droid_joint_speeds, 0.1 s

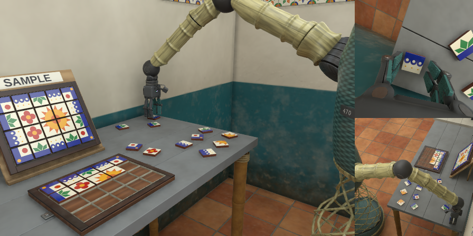R joints 131 37 -15 76 -15 -47 9, 729 -727 33, 0 0 -100, 60 80 0, 64. Torso joints 620. Base. Camera 723 671 410, -8 -96 -28, -100 9 -1

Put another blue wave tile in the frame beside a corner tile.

[-0.03, -0.01, 0.01, 0.02, 0.01, 0.04, 0.01, 0.42, 0.000, 0.000, 0.000, 0.00]
